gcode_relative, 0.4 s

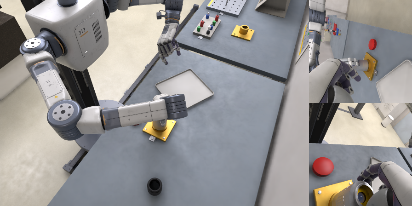R 544 -143 94, 0 0 -100, -68 73 0, 68, tips 15 5 124, 23 88 125, 6 89 125, -10 41 65, -21 39 60. L 473 106 172, 55 -16 -82, 29 96 0, 44, tips 15 -6 124, 15 -87 125, 6 -44 74, -10 -41 66, -21 -39 60. Base. Camera 758 -588 842, -28 52 -80, 88 47 0

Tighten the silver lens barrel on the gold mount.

T1 G91 G1 X0.3 Y0.0 Z-0.1 A0.0 B0.0 C-0.6 S55.5
T1 M100 (thumb) 0.2 6.4 0.0
T1 M100 (index) 0.0 -8.0 0.0
T1 M100 (middle) 0.0 -7.4 0.1
T2 G91 G1 X0.0 Y0.0 Z0.0 A0.0 B0.0 C0.0 S44.0
